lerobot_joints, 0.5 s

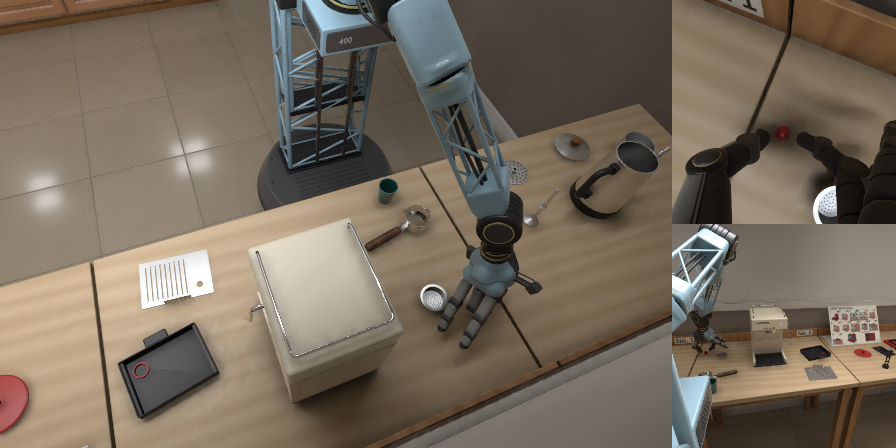R joints 21 61 32 94 115 -20 -58, 858 56 41, 33 12 -94, 34 -94 0, 35, tips 0 -31 176, 30 125 157, 0 27 178, -30 124 157. Torso joints 566. Base. Camera 1026 -452 958, -45 23 -86, 35 93 6
{"j1.pos": 20.8, "j2.pos": 60.8, "j3.pos": 32.4, "j4.pos": 94.4, "j5.pos": 115.3, "j6.pos": -20.4, "j7.pos": -58.0, "grip.pos": 23, "thumb_x.pos": 0.0, "thumb_y.pos": -31.1, "thumb_z.pos": 175.8, "index_x.pos": 30.3, "index_y.pos": 124.6, "index_z.pos": 157.1, "middle_x.pos": 0.0, "middle_y.pos": 27.2, "middle_z.pos": 177.6, "ring_x.pos": -30.3, "ring_y.pos": 124.2, "ring_z.pos": 157.1, "t1.pos": 566.0, "forward.pos": 0.0, "left.pos": 0.0, "turn_left.pos": 0.0}

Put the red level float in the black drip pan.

{"j1.pos": 19.8, "j2.pos": 62.7, "j3.pos": 31.5, "j4.pos": 92.7, "j5.pos": 114.3, "j6.pos": -19.7, "j7.pos": -57.2, "grip.pos": 12, "thumb_x.pos": 0.0, "thumb_y.pos": -24.4, "thumb_z.pos": 174.9, "index_x.pos": 30.3, "index_y.pos": 123.2, "index_z.pos": 158.3, "middle_x.pos": 0.0, "middle_y.pos": 21.0, "middle_z.pos": 176.8, "ring_x.pos": -30.3, "ring_y.pos": 123.1, "ring_z.pos": 157.6, "t1.pos": 566.1, "forward.pos": 0.0, "left.pos": 0.0, "turn_left.pos": 0.0}
